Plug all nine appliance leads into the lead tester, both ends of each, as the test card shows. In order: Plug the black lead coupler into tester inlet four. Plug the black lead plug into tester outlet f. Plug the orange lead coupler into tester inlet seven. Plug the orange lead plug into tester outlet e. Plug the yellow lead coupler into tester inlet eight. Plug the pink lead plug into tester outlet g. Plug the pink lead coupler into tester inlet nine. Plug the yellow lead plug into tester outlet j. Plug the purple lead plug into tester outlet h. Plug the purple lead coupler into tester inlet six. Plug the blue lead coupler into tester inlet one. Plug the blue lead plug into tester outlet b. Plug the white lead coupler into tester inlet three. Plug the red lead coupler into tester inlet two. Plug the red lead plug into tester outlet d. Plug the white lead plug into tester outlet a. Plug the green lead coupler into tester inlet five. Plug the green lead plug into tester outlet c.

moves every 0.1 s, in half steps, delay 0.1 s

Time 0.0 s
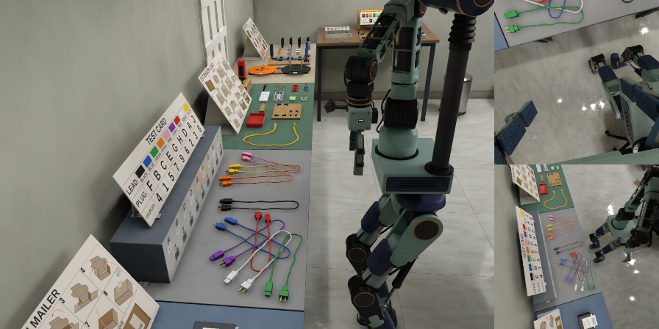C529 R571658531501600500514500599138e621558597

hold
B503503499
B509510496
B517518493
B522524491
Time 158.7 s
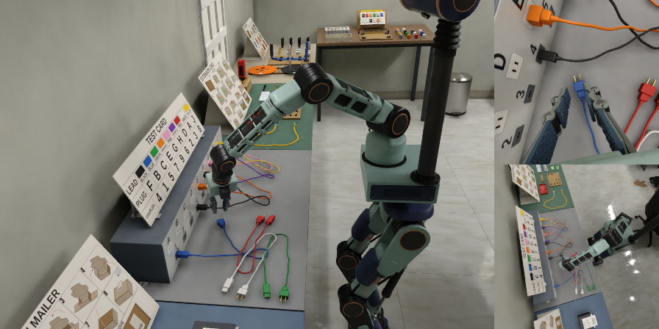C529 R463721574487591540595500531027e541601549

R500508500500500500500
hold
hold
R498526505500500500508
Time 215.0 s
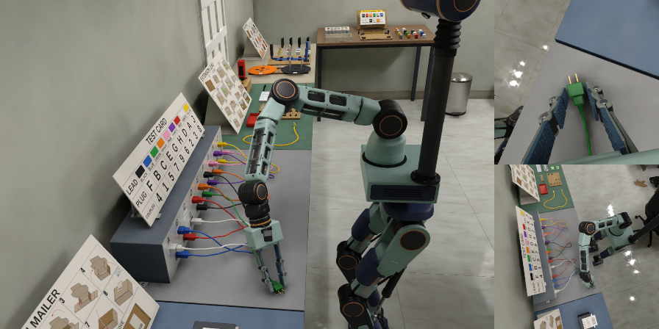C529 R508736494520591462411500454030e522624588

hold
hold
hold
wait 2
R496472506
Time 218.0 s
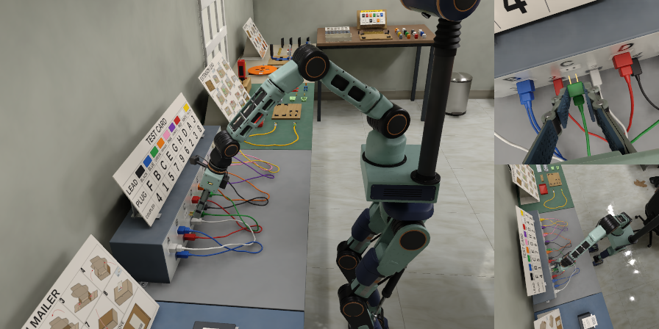C529 R446712559458591506517501599026e542591567

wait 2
R500500500
hold
R496500500501500497500
R492500501500500496500
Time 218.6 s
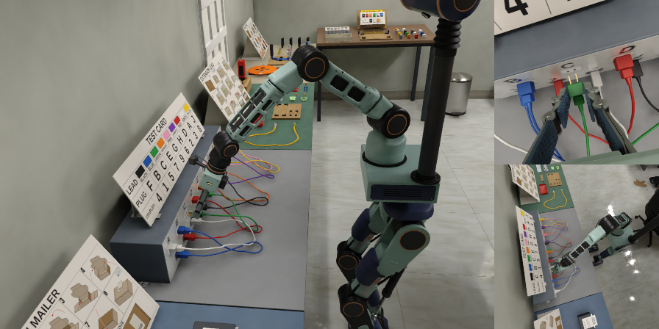C529 R446712559458591506516501599026e541591567

R490502502
R488500502
R489500500
R490500502
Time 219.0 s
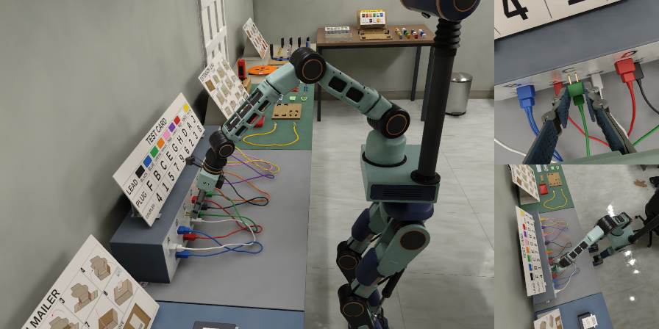C529 R443712559460591507517500599026e539593568

R488500502
R488500502
R486500503
R482500503
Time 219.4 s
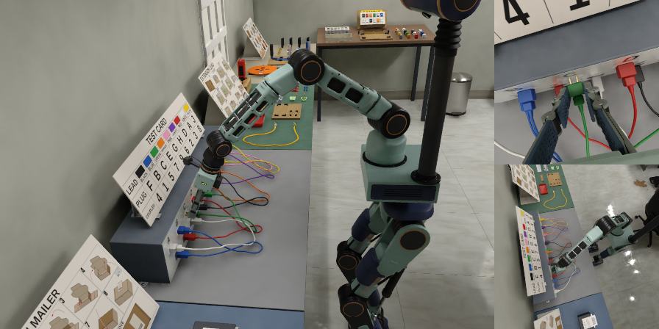C529 R442712560461592507517500599026e538595569

R484500502
R482500503
R478500504
R476500505
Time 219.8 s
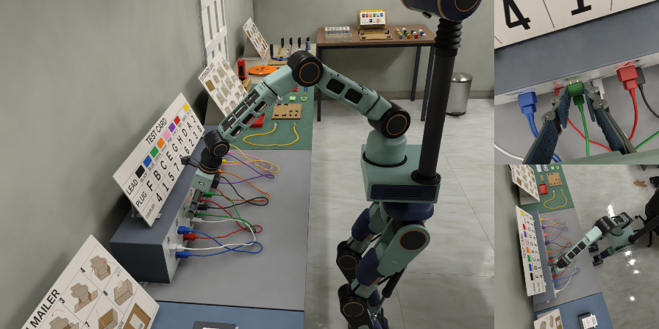C529 R440712560461592507517500599026e537596569

R482500503
R493500503
R498500501
R500500500
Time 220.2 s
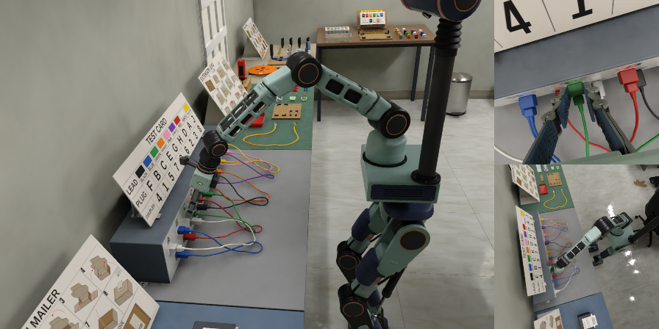C529 R439712560461592507517500599026e537596569

hold
hold
R498500501500500500510
R498500501500500500507
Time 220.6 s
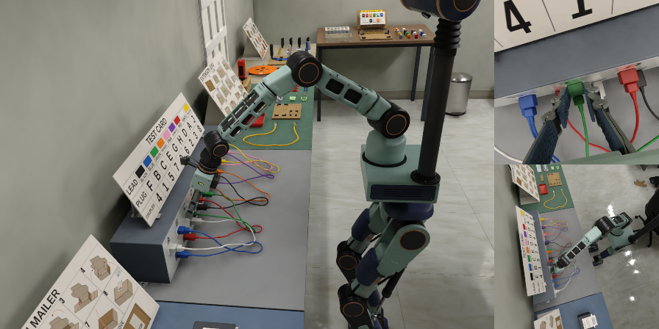C529 R439712560460592506517500599026e537596569

R500500500
hold
R506494498
R520476497
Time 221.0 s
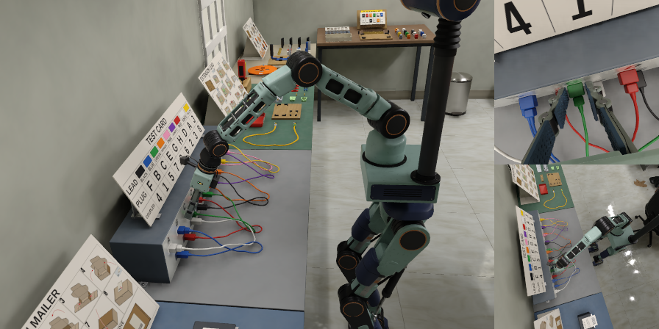C529 R439712560460592506517500599033e537596569

R538454494
R565438490
R589432485501500497500
R603436484499500487500
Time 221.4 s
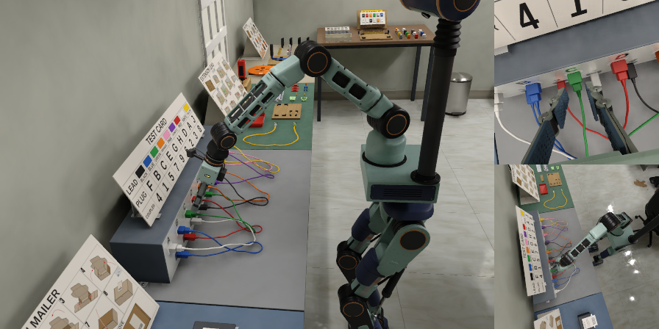C529 R448703559460591506516500599033e545586569

R613440482496500478500
R615448482496502472500
R617454481497500469500
R614456480496500467500
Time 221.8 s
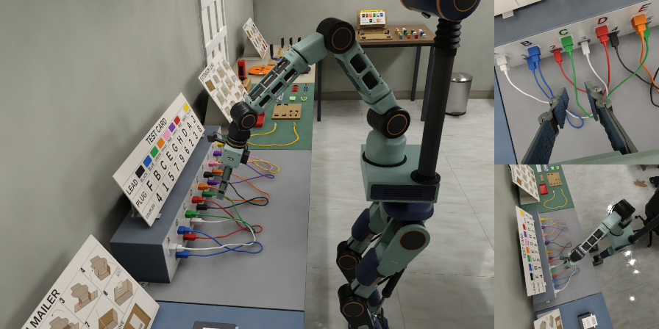C529 R472690555471596504517501599033e561573572

R607458483496500472500
R583468487497500480500
R557478491499500487500
R529490493
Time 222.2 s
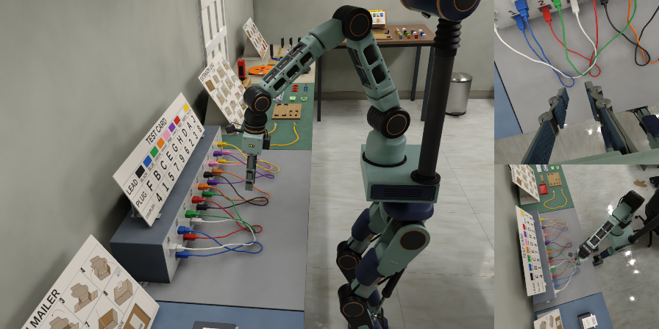C529 R494681551489599501517500599033e573566575

R507498497
hold
hold
hold
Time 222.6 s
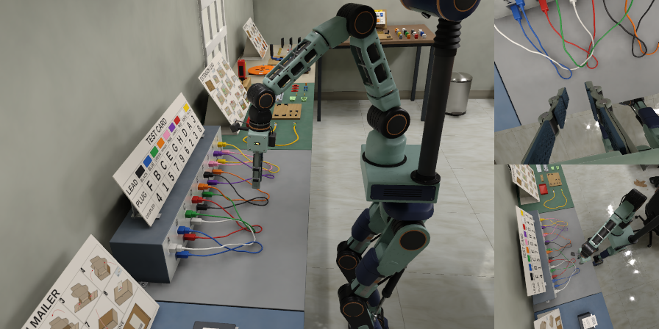C529 R498679550492600502516500599033e575565576

hold
hold
hold
hold
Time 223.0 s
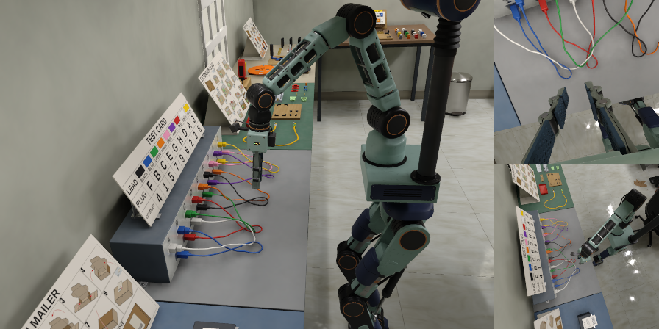C529 R498679551492600502516500599033e575565576

hold
hold
hold
hold
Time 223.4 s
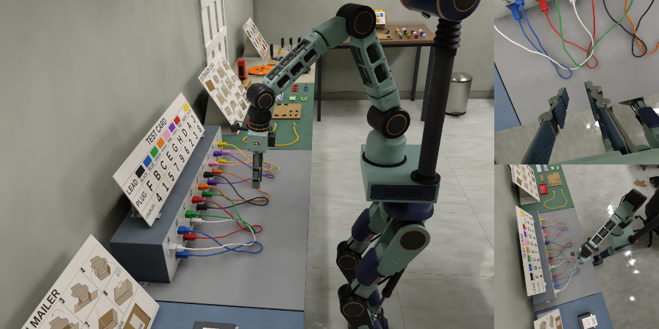C529 R498679550492600502516500599033e575565576

done
